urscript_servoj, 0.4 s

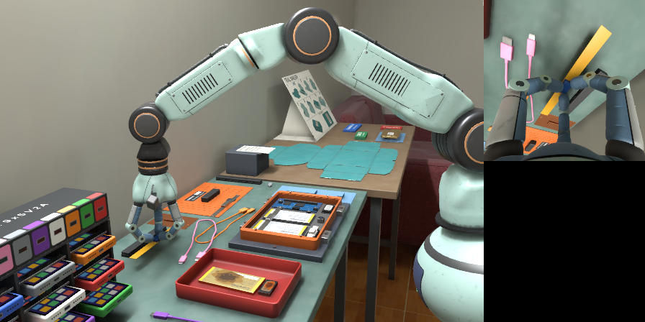R joints -21 42 70 -5 57 24, 555 224 30, 1 0 -100, 100 0 1, 17, tips 0 -11 132, 17 9 132, -18 9 132. Torso joints 192. Base. Camera 43 994 445, 37 -89 -26, -93 -37 -3
servoj([-0.3725, 0.7398, 1.2262, -0.0810, 0.9951, 0.4132])
rq_move(224)
set_thumb([0.000, -0.011, 0.132])
set_index([0.017, 0.009, 0.132])
set_middle([-0.018, 0.009, 0.132])
set_torso([0.192])
set_base([0.000, 0.000, 0.0000])

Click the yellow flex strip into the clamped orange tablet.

servoj([-0.3718, 0.6784, 1.2527, -0.0791, 1.0301, 0.4092])
rq_move(250)
set_thumb([0.000, -0.008, 0.130])
set_index([0.011, 0.006, 0.129])
set_middle([-0.012, 0.007, 0.129])
